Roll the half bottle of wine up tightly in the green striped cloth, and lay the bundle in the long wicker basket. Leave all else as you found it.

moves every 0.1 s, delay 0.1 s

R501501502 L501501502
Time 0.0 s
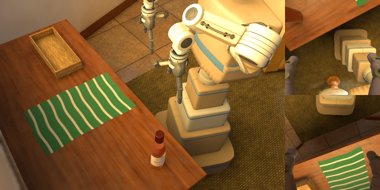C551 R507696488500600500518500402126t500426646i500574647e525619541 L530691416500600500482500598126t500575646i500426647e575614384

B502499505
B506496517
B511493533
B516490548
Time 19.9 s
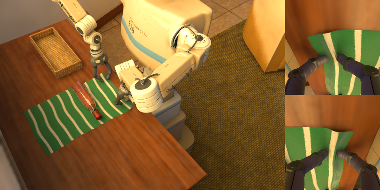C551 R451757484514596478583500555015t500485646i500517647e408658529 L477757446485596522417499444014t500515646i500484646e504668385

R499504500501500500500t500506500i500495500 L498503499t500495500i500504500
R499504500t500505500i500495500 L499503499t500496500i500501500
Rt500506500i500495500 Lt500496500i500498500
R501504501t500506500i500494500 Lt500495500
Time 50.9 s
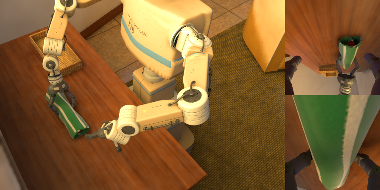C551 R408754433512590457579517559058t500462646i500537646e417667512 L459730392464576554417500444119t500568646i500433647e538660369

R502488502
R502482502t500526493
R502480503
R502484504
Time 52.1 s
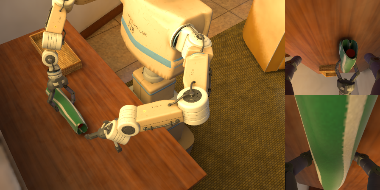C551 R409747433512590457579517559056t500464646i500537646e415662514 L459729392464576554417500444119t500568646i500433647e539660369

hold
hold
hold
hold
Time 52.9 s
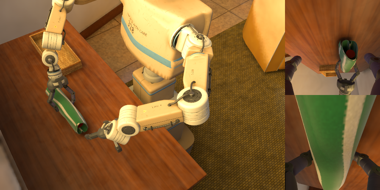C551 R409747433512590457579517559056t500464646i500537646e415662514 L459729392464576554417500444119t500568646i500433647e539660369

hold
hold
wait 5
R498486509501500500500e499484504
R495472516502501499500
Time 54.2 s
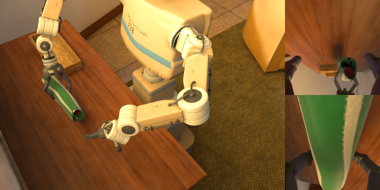C551 R406732442513591461580514559056t500464646i500537646e413651521 L459729392464576554417500444119t500568646i500433647e539660369

R483484546504500498500
R482492550503500499500
R481497552503500499500
R481498552504500499500
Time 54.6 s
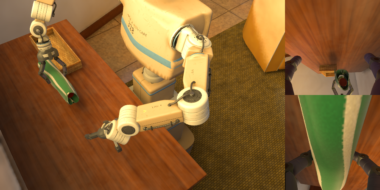C551 R399727461514593465580510559056t500464646i500537646e409643535 L459729392464576554417500445119t500568646i500433647e539660369

R481498552504500499500
R482499551503500499500e493503533
R481499551503500499500e494506532
R481499552504500499500e496507529
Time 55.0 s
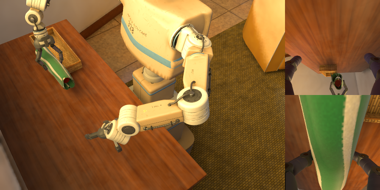C551 R391726482515594469581506559056t500464646i500537646e406642551 L459729392464576554417500444119t500568646i500433647e539660369

R481498552504501499500e499503527
R482498551504501499500e500503524
R483498549503500499500
R483499549503500499500
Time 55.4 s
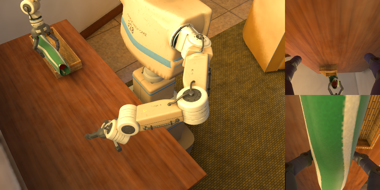C551 R383726504517595473581502558056t500464646i500537646e405645565 L459729392464576554417500444119t500568646i500433647e539660369

R483500547e502503516
R483501546502500500500e502504515
R484503545e502502511
R486503541e502499507
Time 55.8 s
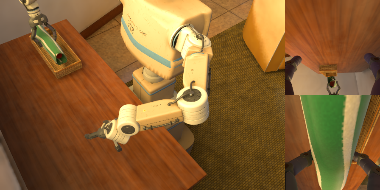C551 R376727524518595475581500558056t500464646i500537646e406648575 L459729392464576554417500444119t500568646i500433647e539660369

R488503536e502499506
R491501528e501498501
R496500515
R500499506
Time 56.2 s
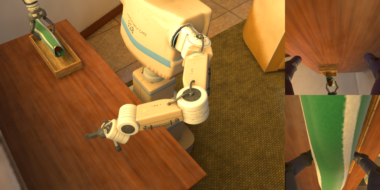C551 R371728538518595475581500558056t500464646i500537646e407648579 L459729393464576554417500444119t500568646i500433647e539660369

hold
hold
hold
hold
R502499499
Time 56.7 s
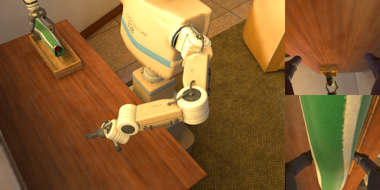C551 R371728539518595476581500558056t500464646i500537646e407648580 L459729393464576554417500445119t500568646i500433647e539660369

R503499497
hold
hold
hold
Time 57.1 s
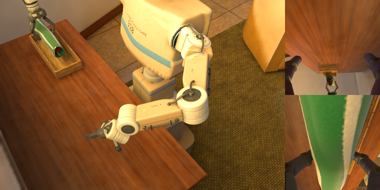C551 R371729538518595476581500558056t500464646i500537646e407648579 L459729393464576554417500444119t500568646i500433647e539660369

hold
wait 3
R502512500501500501500
R501527500502500501500
R501538500502500501500e493523495
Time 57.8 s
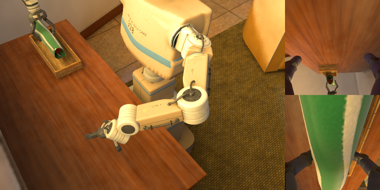C551 R371732538517596477581500558056t500464646i500537646e407649580 L459729392464576554417500444119t500568646i500433647e539660369

R501539500502500502500e494526497
R505534503
R507523504
R509515505
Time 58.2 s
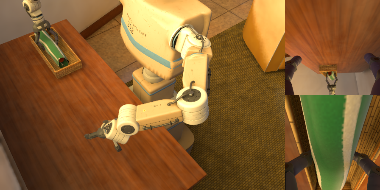C551 R371748538516596479581499558056t500464646i500537646e405659579 L459729393464576554417500444119t500568646i500433647e539660369

R508511505
R505505503
hold
hold
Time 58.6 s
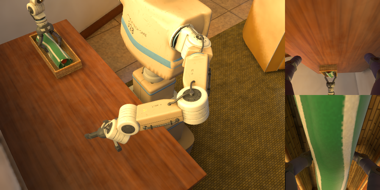C551 R373752540515596479581500558056t500464646i500537646e406662582 L459729393464576554417500444119t500568646i500433647e539660369

hold
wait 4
R501499500
R501500501
R502502501
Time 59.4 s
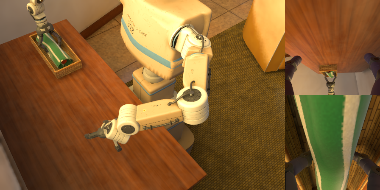C551 R373752540516596479581500558056t500464646i500537646e406662582 L459729393464576554417500444119t500568646i500433647e539660369

R502502500
R501499500t500526493
hold
hold
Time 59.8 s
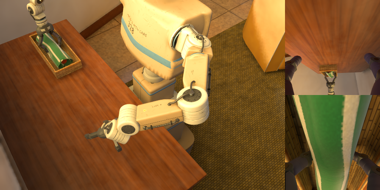C551 R373753540516596479581500558056t500464646i500536646e406662582 L459729392464576554417500444119t500568646i500433647e539660369

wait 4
R502500500t500522494i500466490
Rt500509498i500483497
Rt500496500i500501500
Rt500493500i500507500
R501500500t500492500i500508500
hold
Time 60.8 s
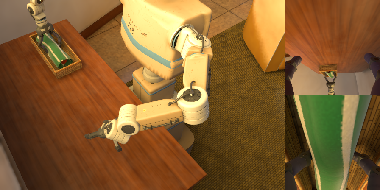C551 R374752540515596479581500558061t500461646i500538646e406662582 L459729392464576554417500444119t500568646i500433647e539660369

Rt500498500i500502500
hold
Rt500501500
hold
R502496500
R502488500
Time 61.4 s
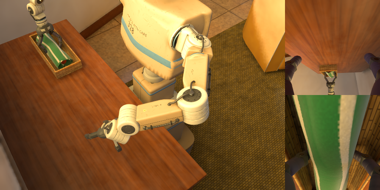C551 R373753540516596479581500558071t500456646i500543647e405662582 L459729392464576554417500444119t500568646i500433647e539660369

R501479501
R501472500
R501467501
R500463502
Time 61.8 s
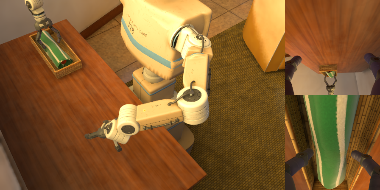C551 R373743540515596479581500558071t500456646i500543647e406658583 L459729392464576554417500445119t500568646i500433647e539660369

R498460505
R496459508
R496463508e504473490
R497470507
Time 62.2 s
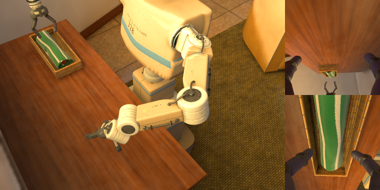C551 R372726543515596478581500558071t500456646i500543647e408651584 L459729392464576554417500444119t500568646i500433647e539660369

R499481505
R500492502
hold
hold
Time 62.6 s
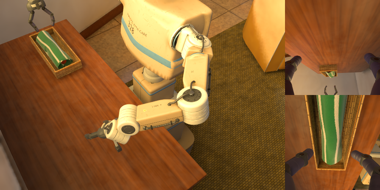C551 R371719544515596478581500558071t500456646i500543647e409645582 L459729392464576554417500444119t500568646i500433647e538660369

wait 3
R502502501
hold
hold
R502501500
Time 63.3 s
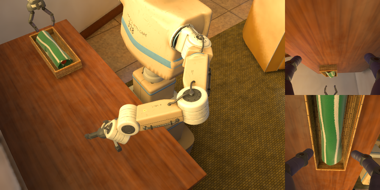C551 R371719544515596479581500558071t500456646i500543647e409645582 L459729392464576554417500444119t500568646i500433647e539660369

hold
hold
hold
hold
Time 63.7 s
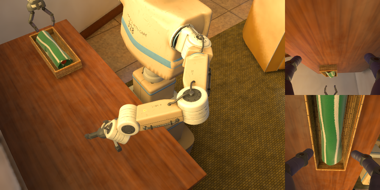C551 R371719544515596479581500558071t500456646i500543647e409645582 L459729392464576554417500444119t500568646i500433647e539660369

hold
hold
hold
hold
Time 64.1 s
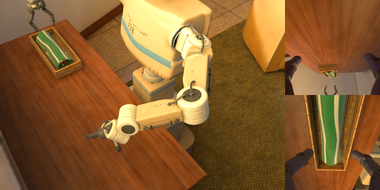C551 R371719544516596479581500558071t500456646i500543647e409645582 L459729392464576554417500444119t500568646i500433647e539660369

done
